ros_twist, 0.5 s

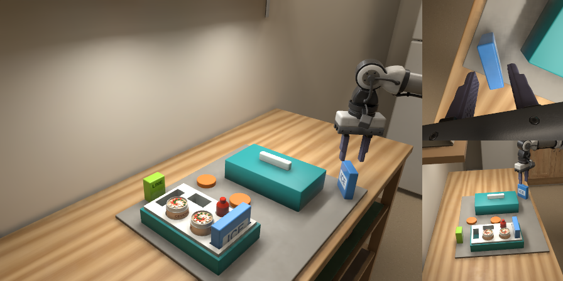R 533 -221 988, 0 1 -100, 75 66 0, 39. Base. Camera 229 606 1413, 64 -63 -43, -69 -72 1

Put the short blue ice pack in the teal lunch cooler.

twist: {linear: {x: -0.001, y: -0.003, z: -0.017}, angular: {x: 0.00, y: 0.00, z: 0.01}}
gripper: {position: 0.039}
cmd_vel: {linear: {x: 0.000, y: 0.000}, angular: {z: 0.000}}
